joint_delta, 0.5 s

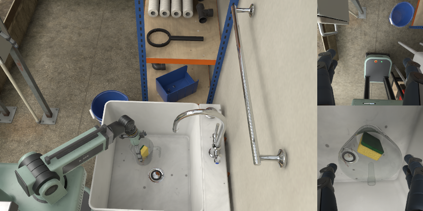R joints 45 76 15 -12 -66 -41, 350 -529 150, 0 -25 -97, 100 0 0, 126, tips 0 -76 145, 12 74 146, -12 74 147. L joints 0 115 276 0 -115 90, 683 170 536, 0 0 -100, 0 -100 0, 126, tips 0 75 145, 12 -74 147, -12 -74 147. Torso joints 531. Camera -366 -646 1608, 56 2 -83, 4 -100 0

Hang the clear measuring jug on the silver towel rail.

R499471505493532509500t500500500i500500500m500500500
